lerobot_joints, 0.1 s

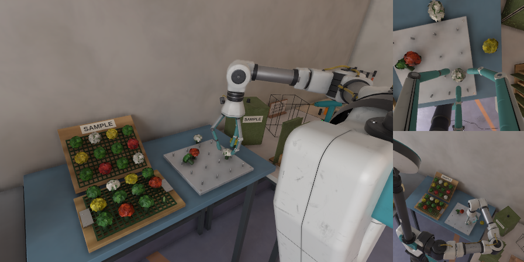R joints 86 59 -82 106 -94 93 -3, 490 -238 883, 0 0 -100, -64 -77 0, 51, tips 0 -32 200, 28 16 199, -28 16 199. Torso joints 303. Base. Camera -32 310 1345, 71 -53 -47, -57 -82 6
{"j1.pos": 86.5, "j2.pos": 58.7, "j3.pos": -82.0, "j4.pos": 105.6, "j5.pos": -93.7, "j6.pos": 92.6, "j7.pos": -3.4, "grip.pos": 29, "thumb_x.pos": 0.0, "thumb_y.pos": -32.0, "thumb_z.pos": 199.6, "index_x.pos": 27.9, "index_y.pos": 16.1, "index_z.pos": 199.3, "middle_x.pos": -27.8, "middle_y.pos": 16.2, "middle_z.pos": 199.4, "t1.pos": 302.7, "forward.pos": 0.0, "left.pos": 0.0, "turn_left.pos": 0.0}

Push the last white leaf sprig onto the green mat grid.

{"j1.pos": 85.5, "j2.pos": 58.8, "j3.pos": -82.4, "j4.pos": 105.5, "j5.pos": -94.5, "j6.pos": 91.6, "j7.pos": -3.5, "grip.pos": 25, "thumb_x.pos": 0.0, "thumb_y.pos": -27.0, "thumb_z.pos": 199.6, "index_x.pos": 23.9, "index_y.pos": 14.1, "index_z.pos": 199.3, "middle_x.pos": -23.8, "middle_y.pos": 14.2, "middle_z.pos": 199.4, "t1.pos": 302.7, "forward.pos": 0.0, "left.pos": -0.1, "turn_left.pos": 0.0}
